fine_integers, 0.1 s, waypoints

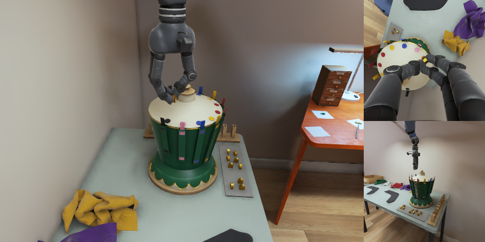R 739 157 352, -1 0 -100, 49 87 0, 0, tips 0 -7 174, 15 12 178, -15 0 173. Base. Camera 371 604 619, 51 -69 -52, -79 -61 3
73871,15699,35168,-7993,-30287,-25,0,0,-741,17389,1517,1172,17778,-1517,20,17345,0,0,0

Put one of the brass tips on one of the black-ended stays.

76529,16476,33666,-8429,-30267,-105,0,0,2077,15675,1517,-2216,15882,-1517,-1813,16238,28,-21,5
